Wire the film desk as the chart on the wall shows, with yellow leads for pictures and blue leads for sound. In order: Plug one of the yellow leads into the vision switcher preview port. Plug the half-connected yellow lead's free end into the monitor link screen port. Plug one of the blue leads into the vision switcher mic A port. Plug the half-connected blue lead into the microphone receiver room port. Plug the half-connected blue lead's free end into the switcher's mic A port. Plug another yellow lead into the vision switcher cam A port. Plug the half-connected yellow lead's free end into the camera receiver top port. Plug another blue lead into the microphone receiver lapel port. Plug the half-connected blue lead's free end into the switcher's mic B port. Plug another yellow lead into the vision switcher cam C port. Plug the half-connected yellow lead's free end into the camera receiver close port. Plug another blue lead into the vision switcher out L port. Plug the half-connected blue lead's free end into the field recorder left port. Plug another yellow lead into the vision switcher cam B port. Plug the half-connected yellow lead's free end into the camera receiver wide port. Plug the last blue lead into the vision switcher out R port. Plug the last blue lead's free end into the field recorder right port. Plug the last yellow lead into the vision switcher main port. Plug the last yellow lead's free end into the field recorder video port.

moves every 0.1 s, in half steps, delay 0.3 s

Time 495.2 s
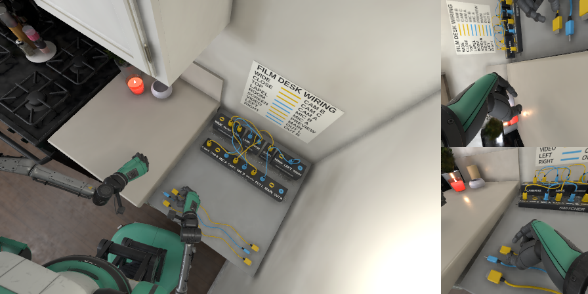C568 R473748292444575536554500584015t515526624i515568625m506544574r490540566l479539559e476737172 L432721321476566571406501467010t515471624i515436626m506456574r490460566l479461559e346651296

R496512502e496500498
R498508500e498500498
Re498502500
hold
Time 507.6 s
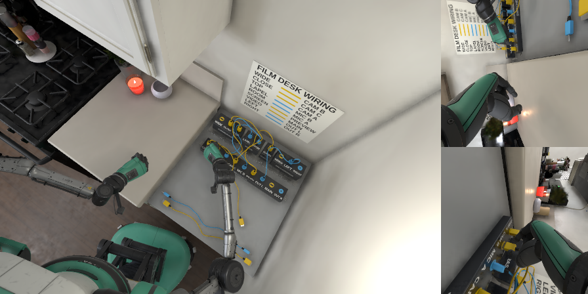C568 R515741343540566563413505549005t515534623i515562625m507545563r490544556l478542550e521711220 L432721321476566571406501467010t515471624i515436626m506456574r490460566l479461559e346651296

R502482504504504500500t500493501i497505500
R498482502504506502500t499495501i498504500
R498484502504506504500t500495501i499504500m500500503r500500503l500500503
R500486502t500496501i499502500m500499506r500498506l500499503
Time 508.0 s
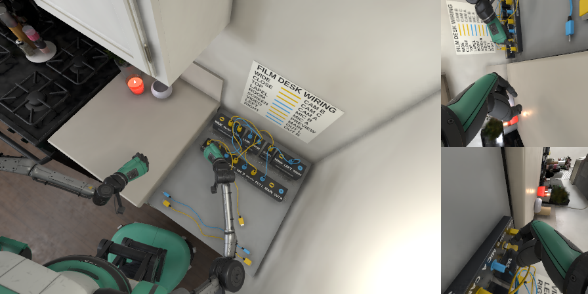C568 R515741343540567562414506550004t515535623i517562625m507545563r490544556l478542550e521711220 L432721321476566571406501467010t515471624i515436626m506456574r490460566l479461559e346651296

R500488502502504502500i500501500m500497506r500496505l501498505
Rm500499506r500498505l500499503
R500496500m500501504r500500503l501498503
Rm500501504r500500502l501499503
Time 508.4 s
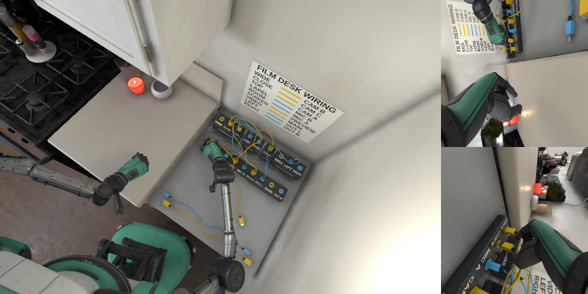C568 R515738343541567562415503553013t515528624i515567625m507545566r490543559l478541553e521711220 L432721321476566571406501467010t515471624i515436626m506456574r490460566l479461559e346651296

Rr500500502
Rl500500502
Rm500500501
R500500500502502502500t500498500i500502500r500500501
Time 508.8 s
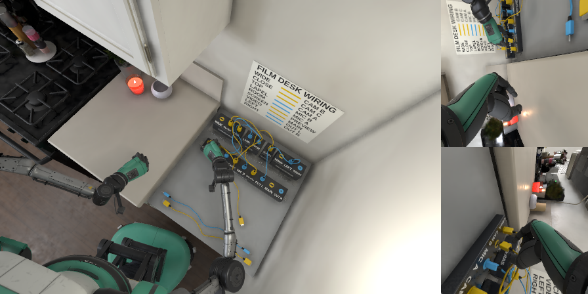C568 R515737344541567562416502554013t515527624i515567625m507544571r490541564l479539557e521711220 L432721321475566571406501467010t515471624i515436626m506456574r490460566l479461559e346651296

R500502500506510504500
R500504498509518509500t500498500i500501500
R500506498513524511500
R498508500515526511500
R498508502515526511500
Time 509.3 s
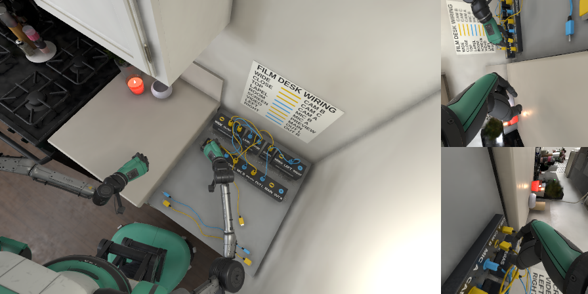C568 R515737344542566562418500557015t515526624i515569625m507543574r490541566l479539559e521712219 L432721321476567571406501467010t515471624i515436626m506456574r490460566l479461559e346651296

R498508502515526511500
R500508502511520509500
R500508502508514505500
R500504502
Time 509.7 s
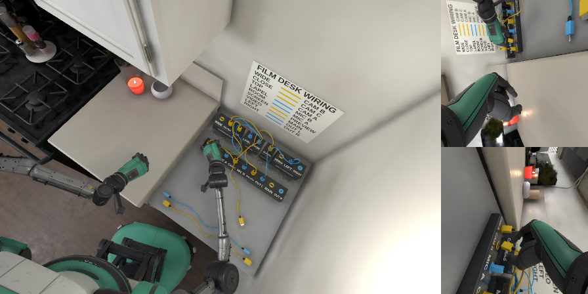C568 R515738344547564561428489568016t515525624i515569625m507544574r490541566l479539559e516718216 L432721321476566571406501467010t515471624i515436626m506456574r490460566l479461559e346651296

R498504500
hold
hold
hold
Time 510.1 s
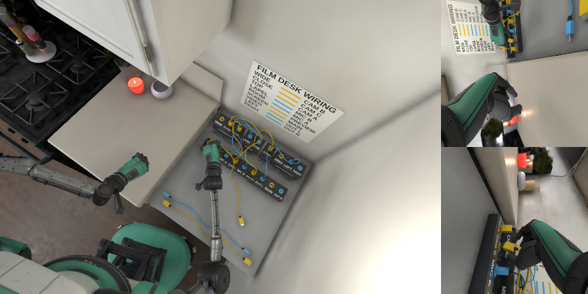C568 R515740344551563559438479576016t515525624i515569625m507544574r490541566l479539559e511724215 L432721321476567571406501467010t515471624i515436626m506456574r490460566l479461559e346651296

R498500500
R496500498t501503500i500497500
Rt500505500i500495500
Rt500505500i500495500
Rt500504500i500495500
Rt500504500i500494500
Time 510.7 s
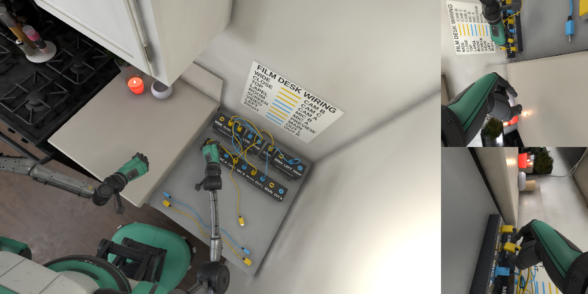C568 R515740344551562559438479576014t515526624i515567626m507544574r490541566l479539559e510724215 L432721321476567571406501467010t515471624i515436626m506456574r490460566l479461559e346651296

Rt500499500i500499500
R500500500t501511497i502488496m500500499r500500499l500500499
Rt502523491i504477490m500500497r500500497l501501498
Rt504532486i506470485l501501497
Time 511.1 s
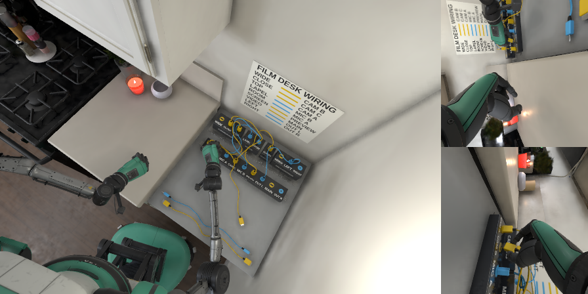C568 R515740344551562559438479576008t515530625i515563626m507544574r490541566l479539559e510724215 L432721321476566571406501467010t515471624i515436626m506456574r490460566l479461559e346651296

R500496500i506471486m500500497r500500497
R500492500500498500500m500500497r500500497l500500498
R500492500494492496500m500500497l500500498
R500494498489482493500m500500497r500500497l500500498
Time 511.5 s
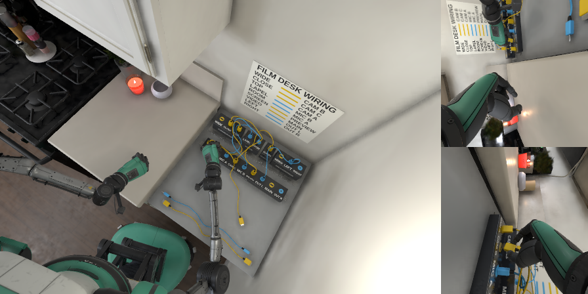C568 R515741344551562559438480576005t515532624i516561625m507544571r490541563l479540557e510724215 L432721321476566571406501467010t515471624i515436626m506456574r490460566l479461559e346651296

R500498496485476491500
R500498496485476489500i506470486m500500497r500500497l500501498
R500496496483474489500
R500496496483474489500m500500497r499501498l500501498
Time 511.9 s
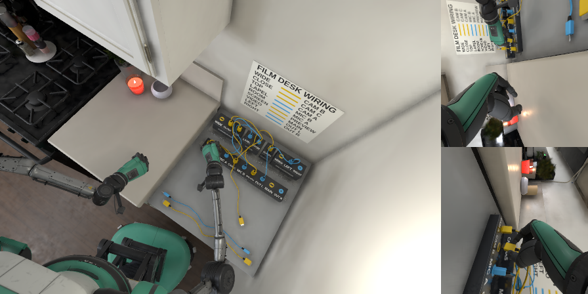C568 R514739344550563559433484573005t515532624i515561625m507544568r490541560l479540554e514721216 L432721321476566571406501467010t515471624i515436626m506456574r490460566l479461559e346651296

R502496498485476491500
R502498498487480493500
R500496500492488495500i506470485m499501499r500501499l500501499
hold
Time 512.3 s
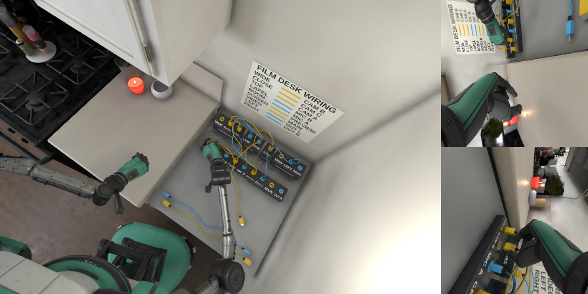C568 R514739343544567560419500558005t515533624i515561625m507544564r490541557l478541552e521712218 L432721321475566571406501467010t515471624i515436626m506456574r490460566l479461559e346651296

hold
hold
R500506500503498506500
R500510500509496511500
R502510500507498509500
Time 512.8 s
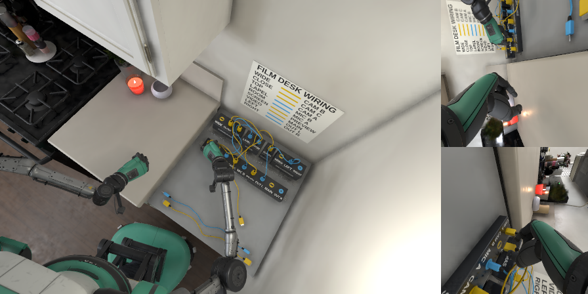C568 R515739343541568561415505552006t515533624i516561625m506545563r490542556l478542551e522709220 L432721321476566571406501467010t515471624i515436626m506456574r490460566l479461559e346651296

R502504500
R500502500
R500502498
R502502498
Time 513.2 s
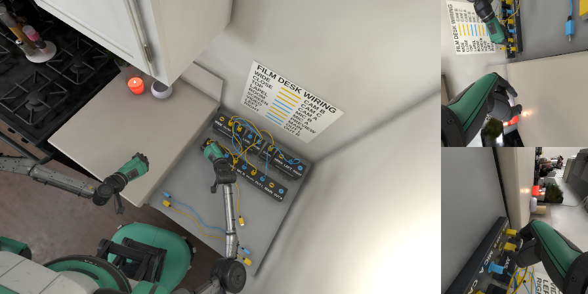C568 R514740343536568564414499551006t515533624i516561625m506545563r490542556l478542551e522710219 L432721321476567571406501467010t515471624i515436626m506456574r490460566l479461559e346651296

R504500498
R502500498498500498500
R500502500496500496500
R498502502497500494500
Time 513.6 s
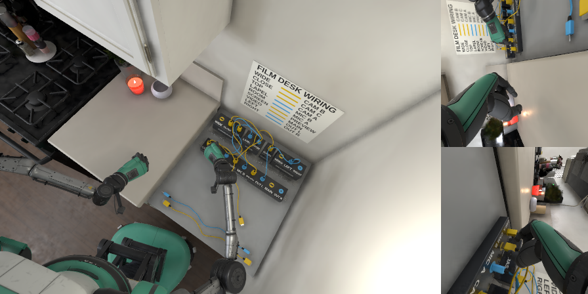C568 R515741343536568564414498551006t515533624i516561625m506545563r490542556l478542551e522711219 L432721321476566571406501467010t515471624i515436626m506456574r490460566l479461559e346651296

R498504502497500494500
R498506500497500494500
R500506500496500496500
hold
